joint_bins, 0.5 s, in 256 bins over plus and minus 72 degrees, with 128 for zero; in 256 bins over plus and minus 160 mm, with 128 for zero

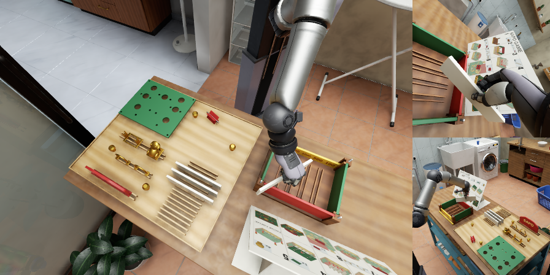R joints 146 24 -42 90 60 -37 -89, 473 -475 175, 0 0 -100, 100 -4 0, 3, tips 13 32 105, 20 48 105, 5 47 105, -9 35 48. Torso joints 748. Base. Camera 521 -757 748, -42 24 -88, 53 85 -3

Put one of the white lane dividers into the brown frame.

122 121 147 123 119 118 121 0 128 128 128 128 128 128 128 128 128 128 128 128 128 128 128 128
